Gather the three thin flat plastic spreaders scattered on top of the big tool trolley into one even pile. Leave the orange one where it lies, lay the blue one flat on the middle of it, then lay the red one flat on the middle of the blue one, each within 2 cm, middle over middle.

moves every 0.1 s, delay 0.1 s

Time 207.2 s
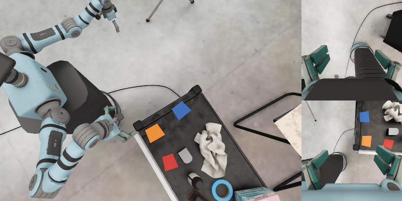C579 R471695262533590528558504418120e413667206 L438766424500600500557500418120e391728392

hold
R500497500 L500498500
R500492500e500492500 L500492500e500492500
R500484500e501485499 L500484500e500484500
R499476500e500477500 L500476500e500476500
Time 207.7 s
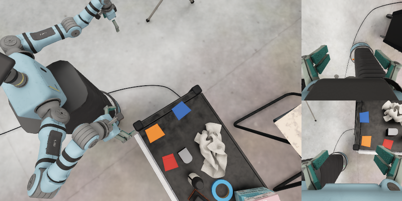C579 R471692262533590528558504418120e413663207 L438762424500600500557500418120e391724392

R499472500e497472503 L499472500e500474500
R499474500e498474502 L499473500e500475500
R500477500e500477500 L500476500e500477500
R500480500e501480499 L500481500e500479500
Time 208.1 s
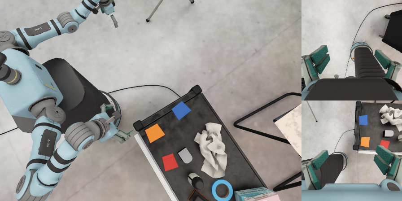C579 R471681262533590528558504418120e412653207 L438752424500600500557500418120e391714392

R501478500e500478500 L500479500e500478500
R500479500e501479499 L500480500e500479500
R500479500e501479499 L500479500e500479500
R499480500e501481499 L499480500e500480500
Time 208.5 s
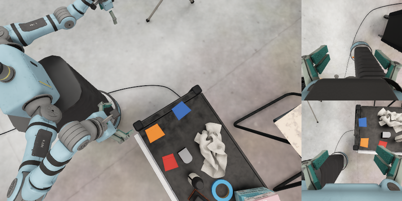C579 R471672262533590528558504418120e412643207 L438743424500600500557500418120e391705392

R499485500e504486496 L499485500e499483499
R500492500e504493496 L500492500
hold
hold
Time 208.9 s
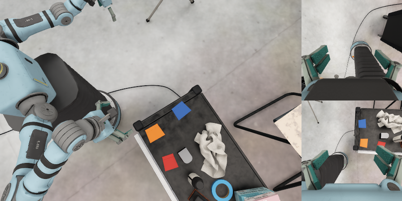C579 R471668262534590528558504418120e414640206 L438739424500600500557500418120e391700392

hold
hold
hold
R501499501
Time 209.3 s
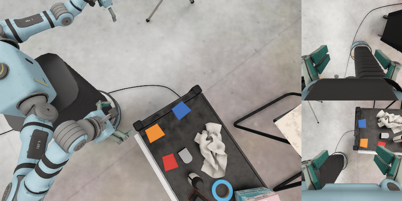C579 R471668262533590528558504418120e413640206 L438739424500600500557500418120e391700392

R509500502502498498500
R522502504505496495500
R535504505509493492500
R548507507511492490500
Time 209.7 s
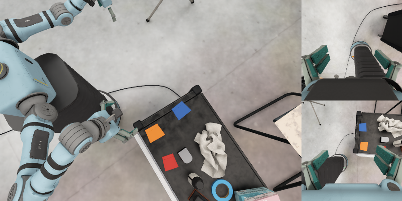C579 R479669263536586536563506422120e419645205 L438739424500600500557500418120e391700392

R559512507513493487500
R566519506513494485500
R571529506513496483500
R572541505511499483500e537568508
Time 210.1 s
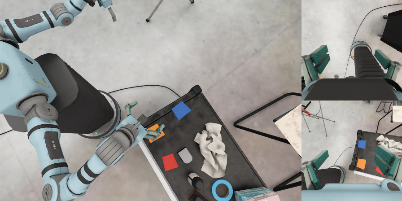C579 R505677266546570555572508431120e434664205 L438739424500600500557500418120e391700392

R571554505509501484500e531573515
R567568506507503485500e527575522
R558580508503505487500
R546591510500506489500
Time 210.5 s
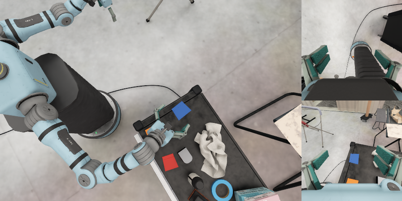C579 R532705268557553562573502431120e446695214 L438739424500600500557500418120e391700391

R530593512497506492500
R516593515495506494500
R505584516493504496500
R497573516493503498500
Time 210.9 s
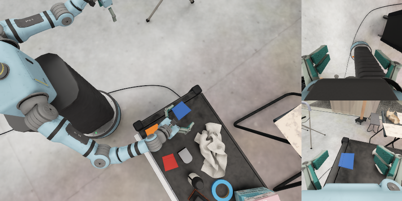C579 R541742274565551557569492428120e445718227 L438739424500600500557500418120e391700392

R493558515494502499500
R493539511496501500500
R496521507497500500500
hold
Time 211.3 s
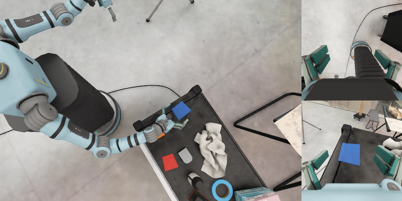C579 R539760279566553553568487428120e442727234 L438739424500600500557500418120e391700391

hold
hold
hold
R507507505500500500474
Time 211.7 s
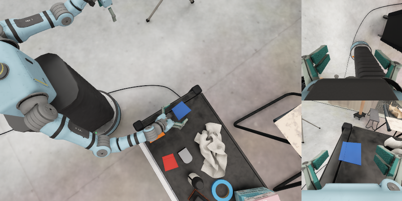C579 R538760279566554552568486428120e442727234 L438739424500600500557500418120e391700392

R515515511
R517518514
R515518512
R510515508
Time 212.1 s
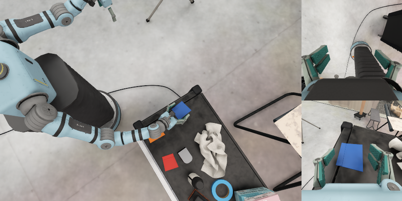C579 R545767284566553553569487429094e448727246 L438739424500600500557500418120e391700391

R505512505
R502509502
R500508500
R501508500
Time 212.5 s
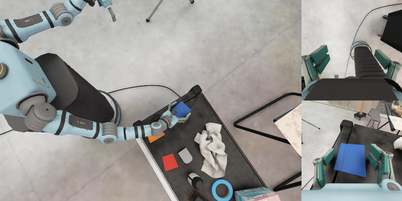C579 R546769286566553553568487428094e450726250 L437738424500600500557500418120e391700392

R501508499498500500476
R502508499
R502508498498500500500
hold
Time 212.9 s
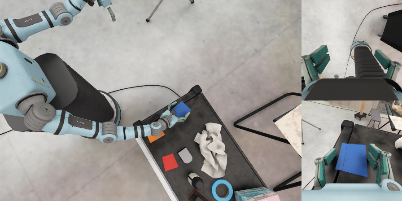C579 R545769285566553554569488428079e450726250 L437738424500600500557500418120e391700392

hold
hold
R504509500
R503503499
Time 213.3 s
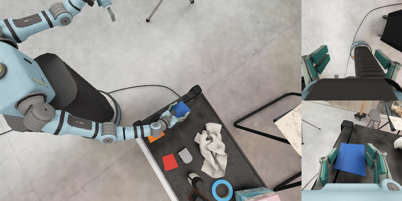C579 R545769285566552554569487428078e450726250 L437738424500600500557500418120e391700391

R502495498
R499483495
R494475494
R492480496
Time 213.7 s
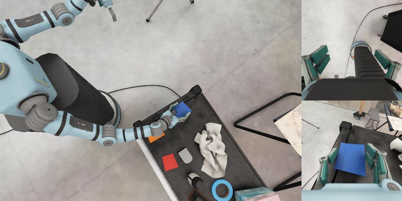C579 R545764284566554552568486428078e447727244 L439739424500600500557500418120e391700392

hold
hold
hold
hold
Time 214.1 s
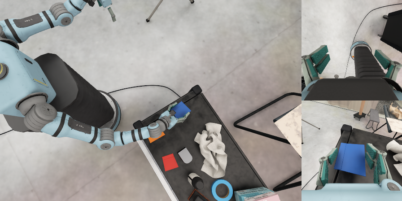C579 R544761284566553553568486428078e447727242 L438739424500600500557500418120e391700392

hold
hold
R500499499
hold
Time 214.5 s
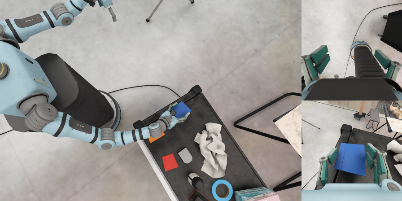C579 R544762283566553553568486428078e447727243 L438739424500600500557500418120e391700392

hold
hold
R489500491500497500500
R477500480500493500500
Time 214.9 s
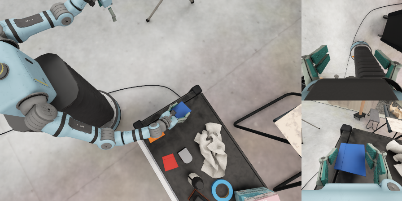C579 R543762282566554553569486429078e446727240 L438739424500600500557500418120e391700392

R466500472500489500500
R462500469501487500500
R460501467501486501500
R460501467501486501500
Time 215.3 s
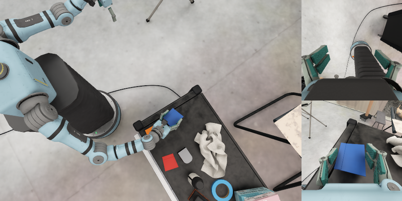C579 R528762270557553563579486440078e437722221 L438739424500600500557500418120e391700392

R459502467500485501500
R461503469500486501500
R466505472500488501500
R471507476500490500500
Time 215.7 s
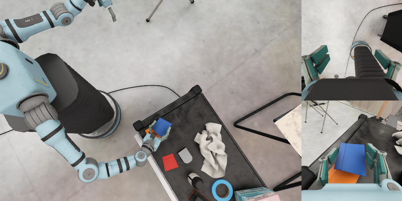C579 R512764256544554572588486455078e432709208 L438739424500600500557500418120e391700392

R479509483500493500500
R487510490500495500500
R493510495
R497508498
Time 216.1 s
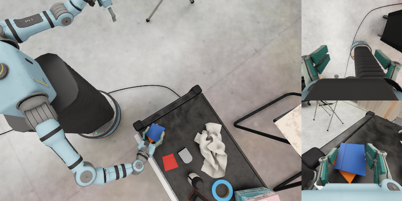C579 R506767251539553575592486462078e430709207 L438739424500600500557500418120e391700392

R499506500
R499506499499500500512
hold
hold
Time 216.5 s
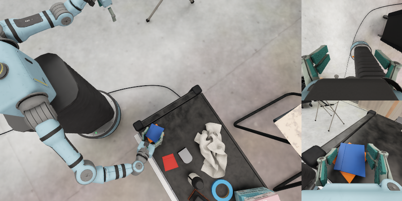C579 R505768251538553576592488462090e430711208 L437739424500600500557500418120e391700392

hold
R502504499499500499500
hold
hold
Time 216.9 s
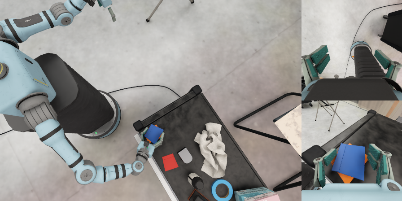C579 R505768251538553576592488462090e430711208 L437739424500600500557500418120e391700392

R505495498499501499500
R511488497499503499500
R523482492499508499500
R534482487499513499500
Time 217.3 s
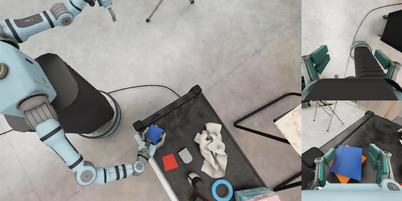C579 R510764249542554573590487458090e432707207 L438739424500600500557500418120e391700392

R538487481499517499500
R538492477500520499504
R532497471500521499500
R526501468500521499500
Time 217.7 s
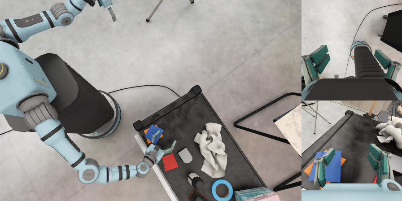C579 R525760241559554560577487437094e435709210 L438739424500600500557500418120e391700392

R519503463500521500500
R512504460499521500500
R503504457499520499500
R498505454499520499500
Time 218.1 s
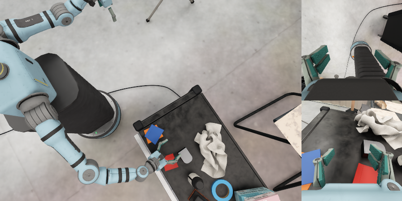C579 R530762225573554542556487418094e433706208 L438739424500600500557500418120e391700392

R493505458499518500500
R492504466499514500500
R494503480499508500500
hold
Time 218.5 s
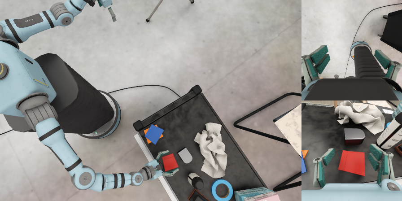C579 R528763211580554526539487409094e431701204 L438739424500600500557500418120e391700392

hold
hold
hold
R500506499
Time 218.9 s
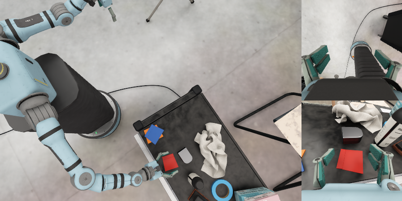C579 R528763211580554526538486409094e431700204 L438739424500600500557500418120e391700392

R501513498
R502514498
R501512499
R500509500
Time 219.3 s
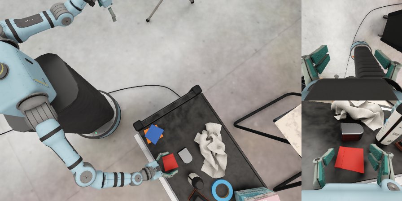C579 R528768210580554526539486409094e431709207 L438739424500600500557500418120e391700392

R500506501
R500504500
R500504500
hold
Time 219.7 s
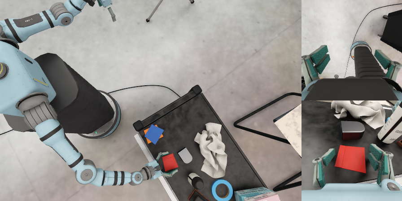C579 R528769211580553526539487409094e431711208 L437739424500600500557500418120e391700392

hold
R500504498499500500475 L501500499
hold
hold
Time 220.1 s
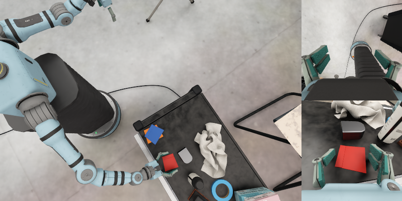C579 R528769211580553527539488409089e431711208 L437739424500600500557500418120e391700392

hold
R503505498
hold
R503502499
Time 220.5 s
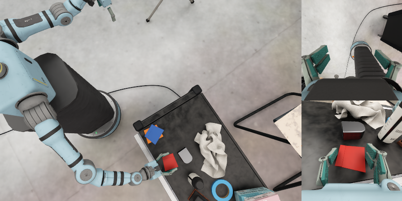C579 R528769211580553527539488409078e431711208 L437739424500600500557500418120e391700391

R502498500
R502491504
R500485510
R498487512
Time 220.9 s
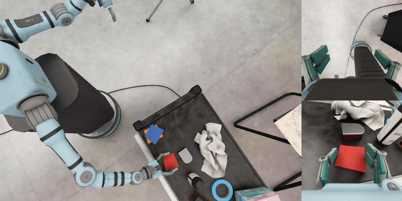C579 R529766212581554525538486409079e431704205 L438739424500600500557500418120e391700392

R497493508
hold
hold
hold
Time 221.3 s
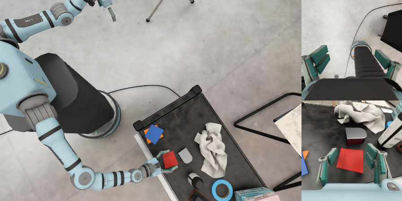C579 R528764214580554526539486409079e431701204 L438739424500600500557500418120e391700392

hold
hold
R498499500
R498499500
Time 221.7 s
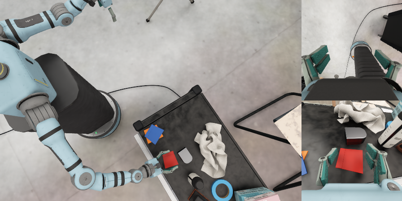C579 R528764214580554526539486409078e431701204 L438739424500600500557500418120e391700392

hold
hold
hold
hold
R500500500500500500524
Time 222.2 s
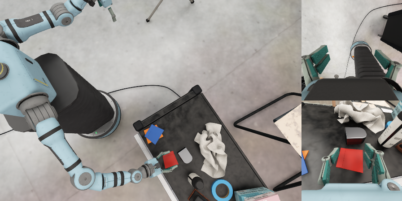C579 R528764214580554526539486409070e431701204 L438739424500600500557500418120e391700392

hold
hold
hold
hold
